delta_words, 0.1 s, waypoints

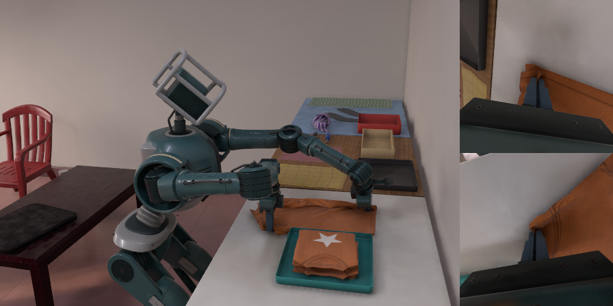R 108 765 1548, 1 100 0, 26 0 97, 2. L 463 760 1669, 27 82 51, -21 57 -80, 3. Base. Camera 781, -1 31 95, 100 3 0

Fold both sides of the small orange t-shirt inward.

R left 1 down 2 tipaway 0 close 2 L left 1 near 7 tipaway 1 tipright 1 open 2 B500500500
